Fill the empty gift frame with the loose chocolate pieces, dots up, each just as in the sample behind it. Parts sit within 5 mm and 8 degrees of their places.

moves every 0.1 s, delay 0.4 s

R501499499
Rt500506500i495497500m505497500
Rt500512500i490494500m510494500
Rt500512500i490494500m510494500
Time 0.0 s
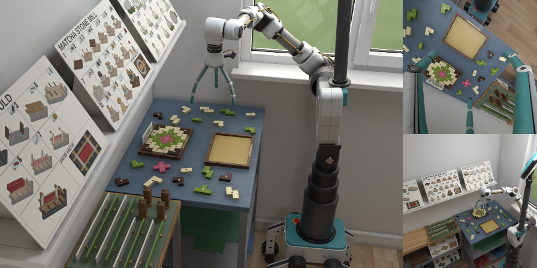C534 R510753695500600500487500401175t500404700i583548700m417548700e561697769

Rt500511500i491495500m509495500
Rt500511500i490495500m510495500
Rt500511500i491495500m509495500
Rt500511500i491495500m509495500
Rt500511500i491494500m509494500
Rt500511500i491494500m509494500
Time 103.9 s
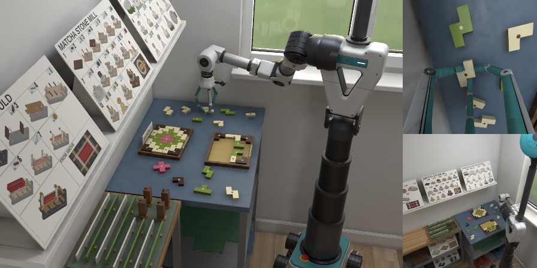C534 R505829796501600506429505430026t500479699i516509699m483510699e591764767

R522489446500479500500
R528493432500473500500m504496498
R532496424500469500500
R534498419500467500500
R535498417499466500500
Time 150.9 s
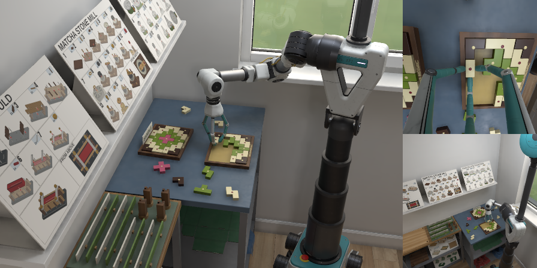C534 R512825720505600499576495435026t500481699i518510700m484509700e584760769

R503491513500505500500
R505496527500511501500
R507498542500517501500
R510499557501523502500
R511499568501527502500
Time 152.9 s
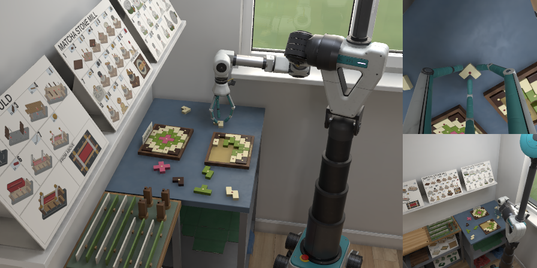C534 R520825768500600500521500402039t500474700i523513700m477513700e611756771

R501512499
R501511499
R501507499
hold
R500501499
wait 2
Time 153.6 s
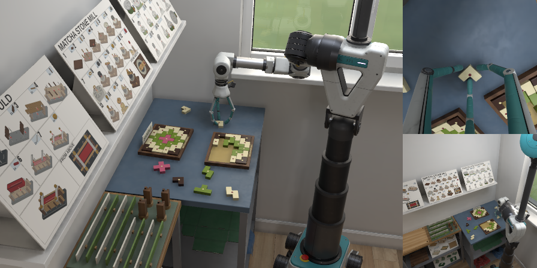C534 R520828768500600500521500402039t500474700i523513700m477513700e611757771

hold
Rt500503500i497499500m503499500
Rt500505500i495498500m505497500
Rt500505500
Rt500505500i496498500m504497500
Rt500504499i495497499m505497499
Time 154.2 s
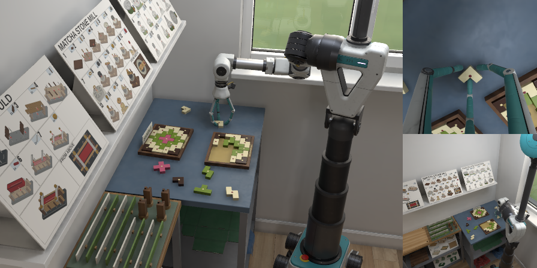C534 R520829768500600500521500402039t500474700i523513700m477513700e611757770

hold
R501497499t500504499i495497498m505497498
R501488499
R501478498500499500500
R501474494500495500500
R501475488500488500500
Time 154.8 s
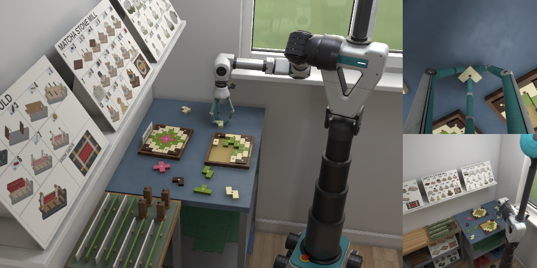C534 R520829768500600500521500402027t500480699i517510700m482510700e611757770

R501481476500475499500e492490509
R501486464500463499500e490489510
R502492452500450500500e488496505
R502495444500440500500e486501502
R503498438499434500500e482498504
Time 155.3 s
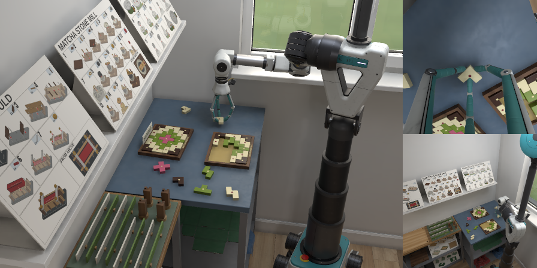C534 R520823768500600500525500403026t500481699i517510699m483510699e611755772

R503498437499433500500e478501503
R503499440499436500500e476503501
R503501447500443500500e475502501
R503502458500455500500e478500502
R502504470500468500500
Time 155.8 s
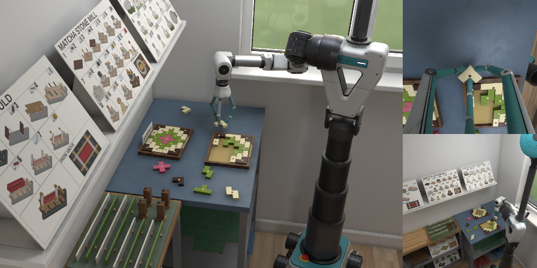C534 R520820751500600500577500436026t500481699i517510699m483510699e607753774

R502504481499481500500
R501504490
hold
hold
hold
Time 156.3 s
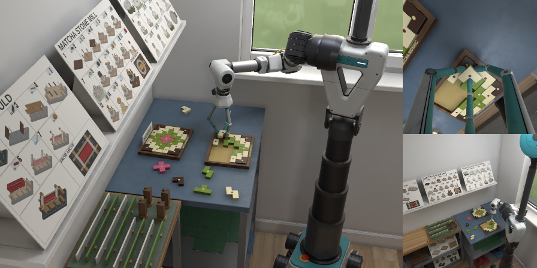C534 R521821732500600501600500501026t500481699i517510699m483510699e600752775

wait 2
R501500499500499501500
R501501499
R501502499
R500502499501499501500
R500502499
